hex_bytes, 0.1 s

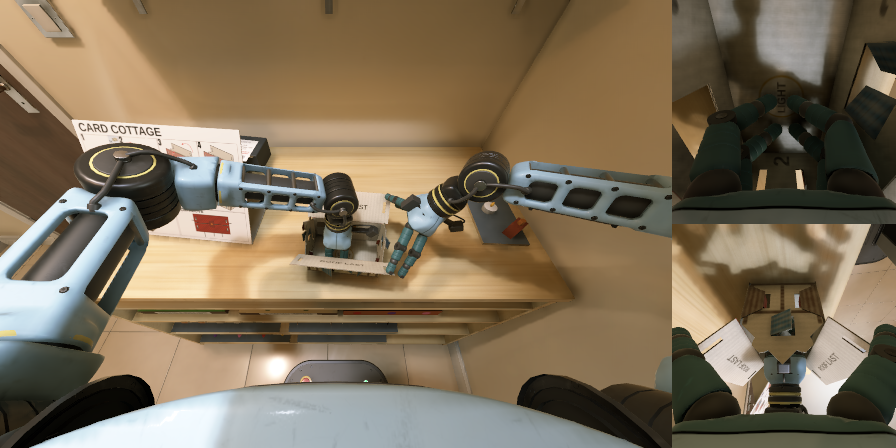R 124 433 284, -50 87 6, -12 0 -99, 112, tips 18 -95 113, 19 92 115, -19 99 108, -19 -99 108. L 4 537 296, 0 100 -1, -11 -1 -99, 9, tips 18 10 131, 19 -15 131, -19 -10 131, -19 13 131. Base. Head 0 54. Camera 553, 0 81 59, 100 0 0

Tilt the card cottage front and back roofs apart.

8067F97E380080080000080C86984280077886180076388F80089788C7FF7FB803800800800F2980080080080080C8038007F08028007F2800800800800800800
